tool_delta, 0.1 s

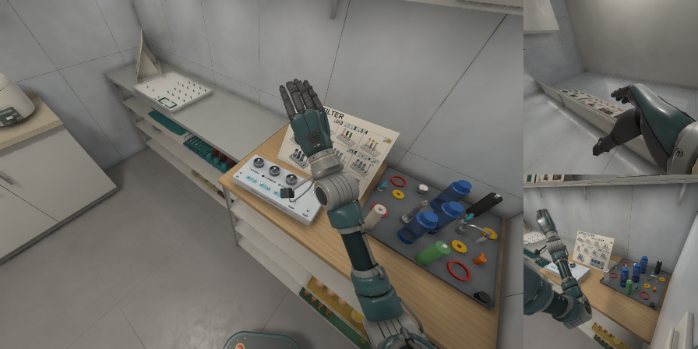R 75 283 452, -16 7 98, -37 -93 0, 96, tips 15 -12 123, 21 106 124, 4 106 125, -13 107 122, -28 104 102. Base. Head 5 49. Camera 734, 0 76 65, 100 0 0

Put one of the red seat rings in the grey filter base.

R491433490533519529500t500500500i500500500m500500500r500500500l500500500 B500500500
